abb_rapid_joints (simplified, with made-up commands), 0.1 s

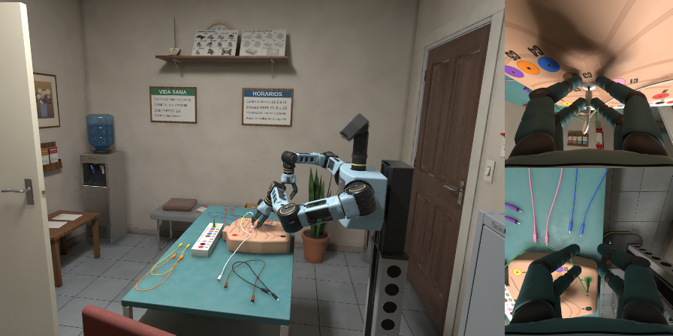R joints 116 81 -105 128 97 -100 -134, 365 -323 197, 0 -8 -100, -100 0 0, 23, tips 18 -20 131, 19 20 131, -19 20 131, -19 -19 131. L joints 68 0 -78 84 -138 83 152, 508 -125 101, 45 -18 -87, 31 95 -4, 17, tips 19 17 131, 19 -17 131, -19 -11 130, -19 10 130. Torso joints 687. Base. Camera 300 1440 693, 15 -97 -19, -99 -16 2
T_ROB_R: MoveAbsJ [116.2,81.4,-104.7,127.9,96.6,-99.7,-134.1], v10, fine, tool0;
T_ROB_R: g_MoveTo 23.1;
T_ROB_R: Set_thumb [18.4,-19.8,130.8];
T_ROB_R: Set_index [18.6,19.5,131.1];
T_ROB_R: Set_middle [-18.6,19.7,130.9];
T_ROB_R: Set_ring [-18.6,-19.4,130.9];
T_ROB_L: MoveAbsJ [67.9,0.3,-77.6,84.3,-138.3,82.9,151.7], v10, fine, tool0;
T_ROB_L: g_MoveTo 17.3;
T_ROB_L: Set_thumb [18.6,16.6,130.7];
T_ROB_L: Set_index [18.6,-16.9,130.7];
T_ROB_L: Set_middle [-18.6,-11.0,129.9];
T_ROB_L: Set_ring [-18.6,10.4,130.0];
Set_torso [686.8];
Set_base [0.0,0.0,0.0];

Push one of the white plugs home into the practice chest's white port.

T_ROB_R: MoveAbsJ [116.2,81.3,-104.7,127.8,96.6,-99.7,-134.1], v10, fine, tool0;
T_ROB_R: g_MoveTo 23.4;
T_ROB_R: Set_thumb [18.4,-20.0,130.8];
T_ROB_R: Set_index [18.6,19.9,130.9];
T_ROB_R: Set_middle [-18.6,20.0,131.0];
T_ROB_R: Set_ring [-18.6,-19.8,130.8];
T_ROB_L: MoveAbsJ [67.5,0.3,-78.0,84.1,-138.5,82.6,151.8], v20, fine, tool0;
T_ROB_L: g_MoveTo 16.9;
T_ROB_L: Set_index [18.6,-16.9,130.6];
T_ROB_L: Set_middle [-18.6,5.3,121.6];
T_ROB_L: Set_ring [-18.6,-4.7,122.3];
